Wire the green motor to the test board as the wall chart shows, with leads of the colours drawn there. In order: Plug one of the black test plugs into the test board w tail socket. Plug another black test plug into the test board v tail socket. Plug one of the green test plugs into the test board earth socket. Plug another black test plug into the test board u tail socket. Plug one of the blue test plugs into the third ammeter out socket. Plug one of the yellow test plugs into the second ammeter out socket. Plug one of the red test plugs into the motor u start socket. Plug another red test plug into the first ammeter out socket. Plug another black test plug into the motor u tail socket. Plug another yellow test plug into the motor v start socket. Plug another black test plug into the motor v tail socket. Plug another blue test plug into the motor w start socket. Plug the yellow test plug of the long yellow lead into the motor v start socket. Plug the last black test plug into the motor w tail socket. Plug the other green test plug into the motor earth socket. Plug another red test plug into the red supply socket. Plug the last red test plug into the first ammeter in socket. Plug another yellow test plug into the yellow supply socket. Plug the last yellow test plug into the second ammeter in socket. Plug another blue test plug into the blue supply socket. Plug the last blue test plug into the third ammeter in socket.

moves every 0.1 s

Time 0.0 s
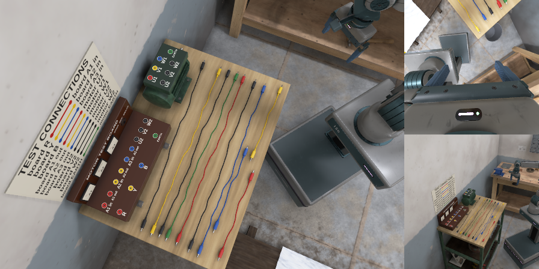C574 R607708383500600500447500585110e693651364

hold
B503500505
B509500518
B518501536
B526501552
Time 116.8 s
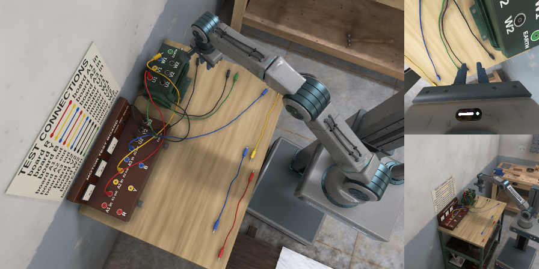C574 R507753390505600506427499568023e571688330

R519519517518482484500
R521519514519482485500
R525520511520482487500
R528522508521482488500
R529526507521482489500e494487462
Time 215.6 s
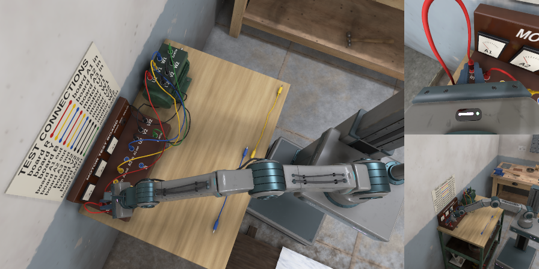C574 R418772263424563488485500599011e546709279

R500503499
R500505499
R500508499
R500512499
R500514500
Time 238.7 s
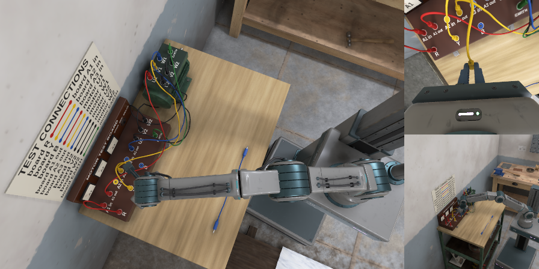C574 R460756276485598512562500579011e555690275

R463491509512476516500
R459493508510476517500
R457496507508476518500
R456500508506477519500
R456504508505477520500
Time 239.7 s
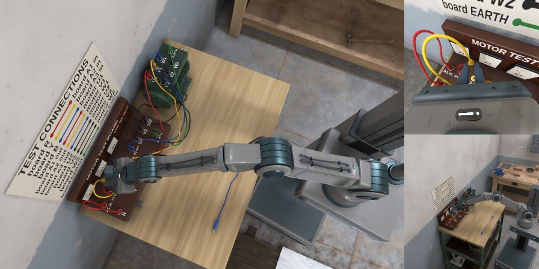C574 R421763283425566491487499599011e549701292

R497527502498496504500
R504521501
R509514502
R511506501
R512503502
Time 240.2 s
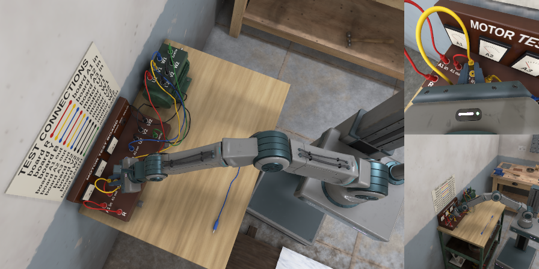C574 R424771284424564488485500599011e549702297

R510501502
R506500501
hold
R501500500
hold
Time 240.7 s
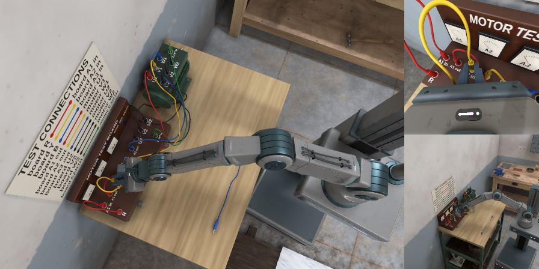C574 R426772284424564488485500599011e551700298

hold
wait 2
R499500500
R499502499
R499504499
R499508500
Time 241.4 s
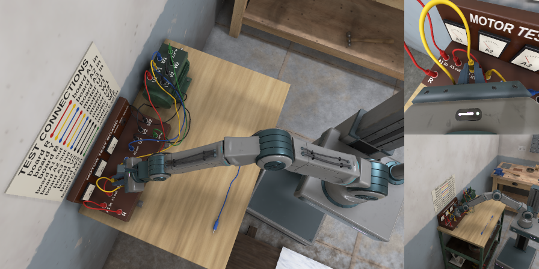C574 R426772284424564488485501599011e550700298

R500511500
R500513500
R501515500
R501516500
R501517500
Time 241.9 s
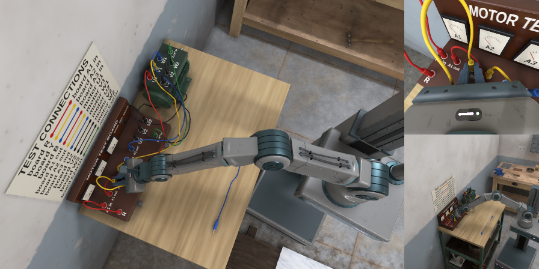C574 R425776284422562488485500599011e549702298

hold
hold
R501506500501500497500
R501501500
R501500500
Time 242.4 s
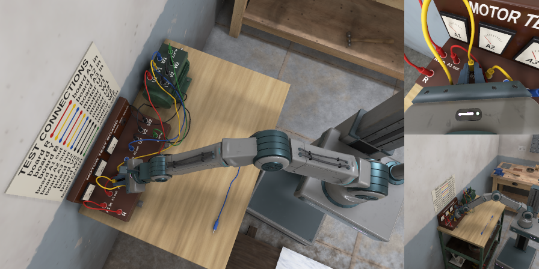C574 R425777284423563489485500599011e549702298

hold
hold
R501500500500500499512
hold
hold
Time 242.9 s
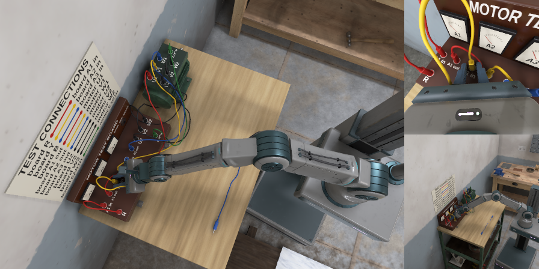C574 R426777284424564489485500599023e549703297

hold
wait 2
R503496501
R507491502
R513483503
R518476503
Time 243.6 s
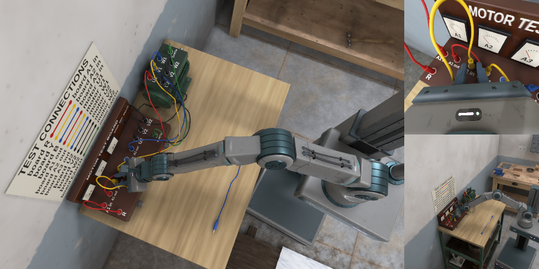C574 R429773285424564489485500599023e552698298

R522468503
R525464503
R527463503500502499500
R528466500500504497500
R529476496500509493500
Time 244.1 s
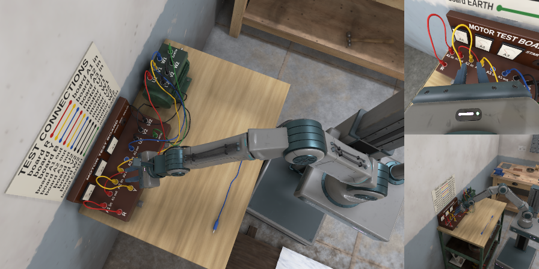C574 R442755286425565491488500599023e565679297

R529488493500514488500e517477460
R529498488499519484500
R530505487499522482500
R530508484498524482500
R530510484496524482500
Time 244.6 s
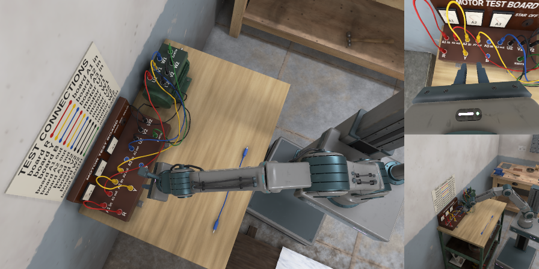C574 R459754280446584512522501597023e571672275

R530512484494524481500
R529512484492524482500
R529511483490524483500
R530511483489524484500
R529511484488524485500
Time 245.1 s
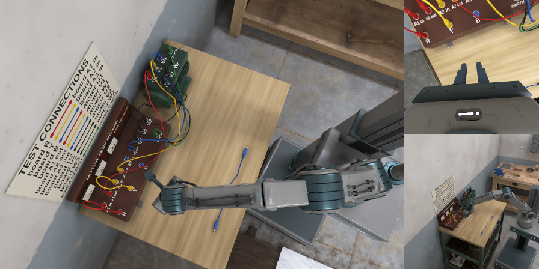C574 R475760272482598513562501578023e569675268

R529512484486524486500
R529512484484524487500
R529511485484524489500
R529511484483524490500
R529511484482524492500
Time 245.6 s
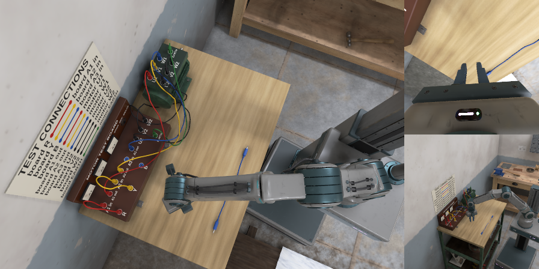C574 R491766263506599487590500543023e569675272

R528510485481524494500
R528510485481524496500
R528510485481524497500
R528510486481523499500
R528510487481523501500
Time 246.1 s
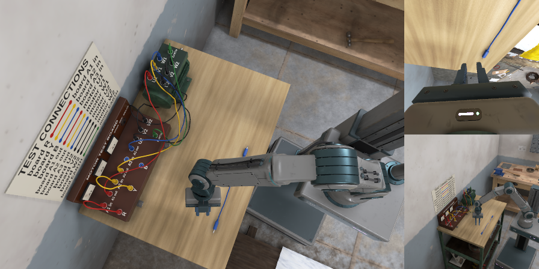C574 R506771255499587451600500500023e576667281

R528511487481523502500
R524514489484520503500
R519517491488515503500
R512519495493509502500
R506518498497505501500
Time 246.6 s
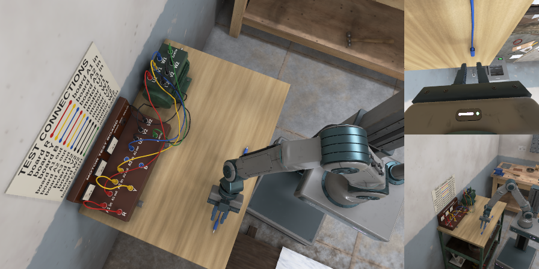C574 R518779250478572434595500468023e579665290

R502512499e493507507
R500506499
R500502500
hold
hold
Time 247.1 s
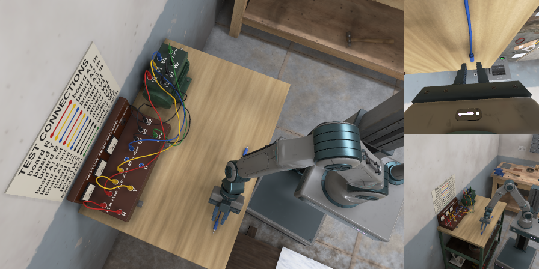C574 R518783250476571434594500467023e577667292

R499501496
R498502492
R497506489
R497509489
R498512493
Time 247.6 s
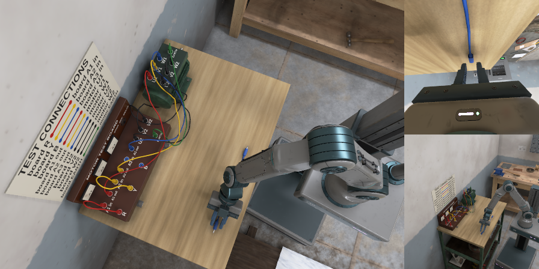C574 R517786245476571434594500467023e575668291

R500513497
R500510500
R501507500
hold
hold
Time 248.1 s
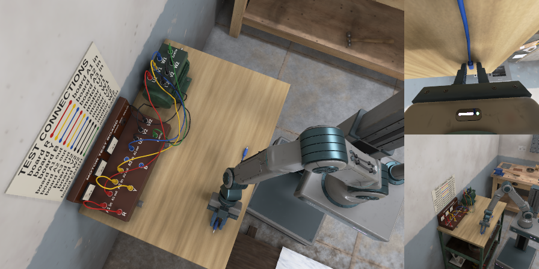C574 R517790245476571434594500466023e572671291

hold
R500500500500500500487
hold
hold
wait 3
R500503500
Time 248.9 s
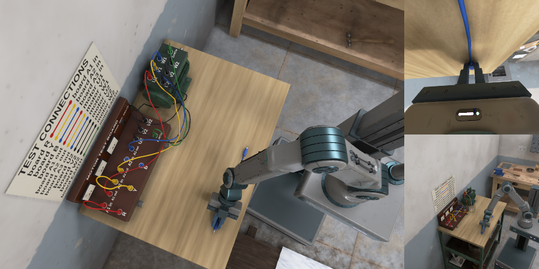C574 R517790245476571434594500466012e572671291

R500507500
R500508500
hold
R500508500501500499500
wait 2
R500503500501500499494
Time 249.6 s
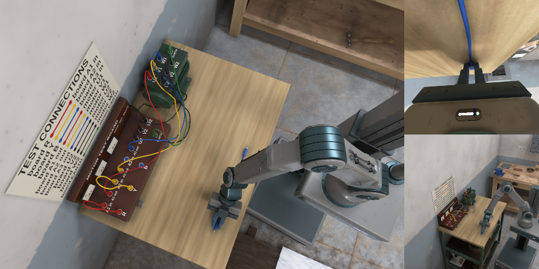C574 R517790245476570433594501467012e571672292

R499495500501500499494
R499482500502499499494
R498469500503499499500
R495463501506497498500
R492462502509494497500
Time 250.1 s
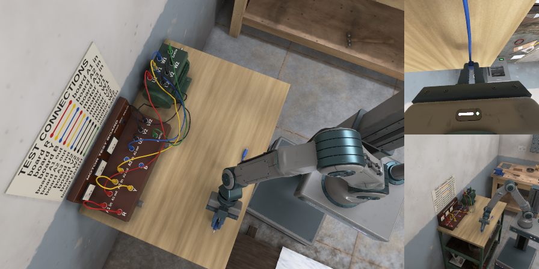C574 R516779245479574436595500469011e579665288

R490463501512492496500
R490465501515492496500
R489466502516492496500
R489467503517491496500
R489467503517491497500
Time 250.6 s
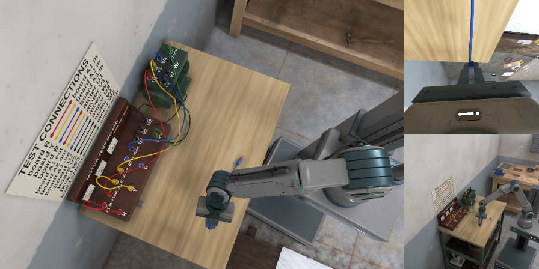C574 R511760247493590457599500484011e588660277

R489467502517491498500
R490467502517491498500
R490467503517491498500
R489467503517491499500
R489467503517491500500
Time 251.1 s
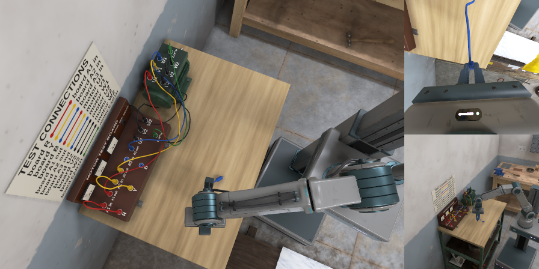C574 R505742248500599487600500501011e589660269

R487470503517491500500
R483474505517491501500
R477481506517491502500
R472486507517490502500
R469490509517490502500
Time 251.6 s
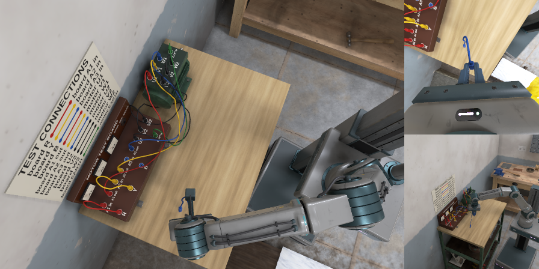C574 R495729251497598519598500518011e582667260

R467492509517491503500
R466492510517491505500
R467493510517491505500
R471498510516491505500
R477504510516491506500e495509491
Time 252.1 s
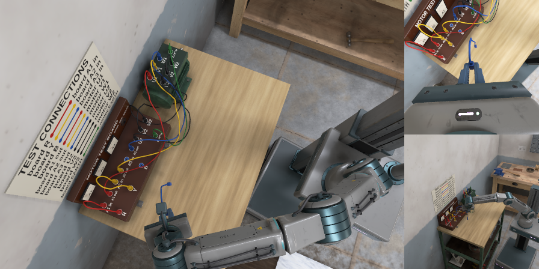C574 R477726257484587546594500534011e571679252

R487513511516491507500
R495522513514491506500
R502528516511492505500
R507530521509495504500
R511529528505497503500
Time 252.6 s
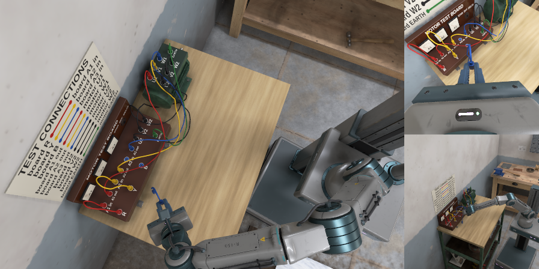C574 R474738265468572562588500547011e576676248

R511527531
R508526533
R502524532
R491521529
R481518527
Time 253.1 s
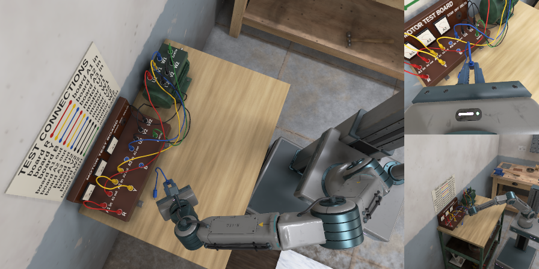C574 R475751281466570562588500548011e575676251

R471516524501500500500
R465514522
R463514522
R464514522
R467515519
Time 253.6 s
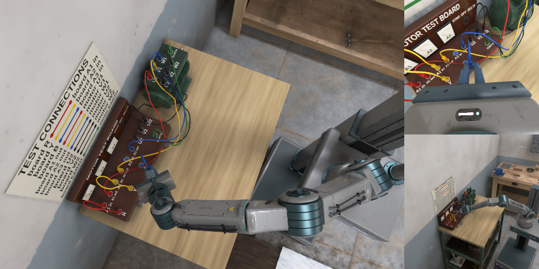C574 R457760294467570563588500547011e560690257

R472517516
R481518511
R489516507
R495511502
R499507500
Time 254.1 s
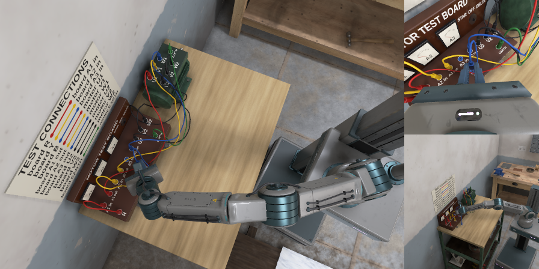C574 R448768299466570563588500547011e552702261

R500503500
hold
R500500500
hold
hold
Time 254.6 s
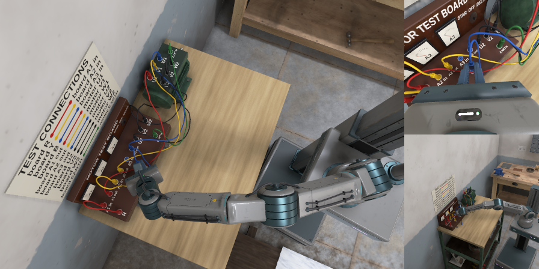C574 R448769299466570563588500547011e551702261

R501506501
R502512501e498502502
R501512501
R500507500
R501503496
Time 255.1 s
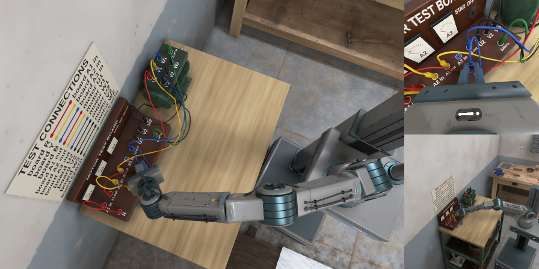C574 R448773300466570563588500547011e551704262

R503501491
R503500489
R503499490
R501499497
R499498504
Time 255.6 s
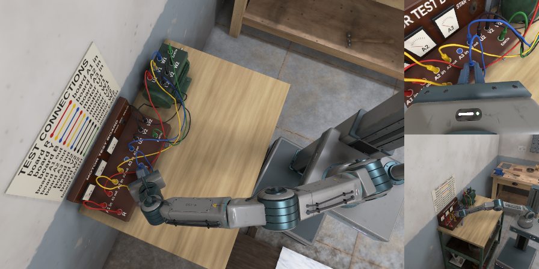C574 R449773295466570563588500547011e552703259

R497498509
R497497510
R499498507
hold
hold
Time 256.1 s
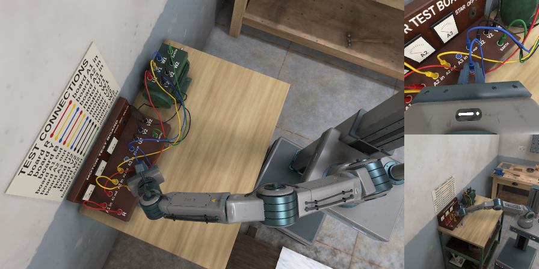C574 R448772299466570563588500547011e551703261

hold
R500500501
hold
R499503501
R499505501
R500507501
